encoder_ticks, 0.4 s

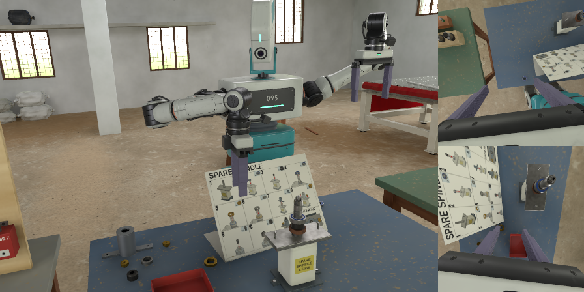R joints 95 51 -82 94 -86 102 -39, 487 -282 281, 0 0 -100, 99 -14 0, 62. L joints 145 58 -104 104 -53 115 -130, 341 300 478, 0 0 -100, 0 -100 0, 128. Torso joints 393. Base. Camera 1352 -633 689, -91 31 -29, 33 94 -4
3128,2626,1115,3112,1069,3206,1607,62,3696,2713,863,3230,1441,3352,569,128,393,0,0,2048

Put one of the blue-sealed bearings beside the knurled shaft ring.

3182,2403,1103,2881,1076,3228,1604,62,3696,2713,863,3229,1442,3352,569,128,393,0,0,2048
